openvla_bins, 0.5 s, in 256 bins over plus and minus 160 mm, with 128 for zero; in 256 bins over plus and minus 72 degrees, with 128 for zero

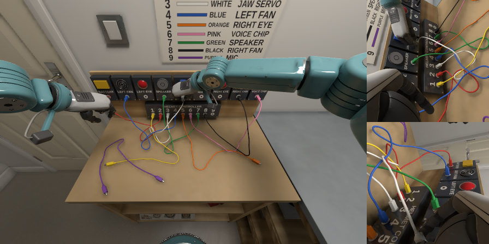R -1 -107 564, 5 12 99, -100 -7 6, 0, tips 14 38 123, 20 58 125, 6 36 72. L -268 -16 431, -27 40 88, -77 45 -44, 11, tips 15 -28 124, 16 -66 125, 6 -43 74. Base. Head 0 46. Camera 493, 0 -70 -72

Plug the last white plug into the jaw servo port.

136 130 106 127 129 129 4 126 112 132 125 144 132 128 128 128 128 146 125 131 74 81 29 128 128 128 128 128 128 128 128 128 128 128 128 128 128
